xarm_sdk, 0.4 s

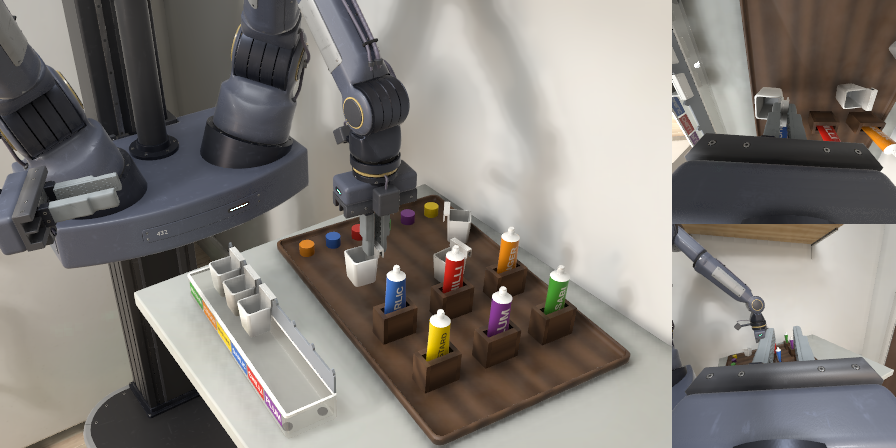R 418 -213 318, 42 90 15, 91 -42 0, 26. L 450 147 117, 1 0 -100, 17 99 0, 9. Base. Camera 1215 -418 782, -70 45 -55, 55 83 -2
right.set_servo_cartesian([417.6, -212.7, 317.6, 0.5, -81.2, -115.5])
right.set_gripper_position(198)
left.set_servo_cartesian([449.6, 146.6, 117.2, 179.9, 0.3, 170.3])
left.set_gripper_position(70)
base.move(0.0, 0.0, 0.0)

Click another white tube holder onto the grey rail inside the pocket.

right.set_servo_cartesian([417.8, -213.6, 317.4, 0.2, -81.2, -115.2])
left.set_servo_cartesian([462.5, 34.6, 165.1, 179.8, 0.2, 174.0])
left.set_gripper_position(0)
base.move(0.0, 0.2, 0.0)
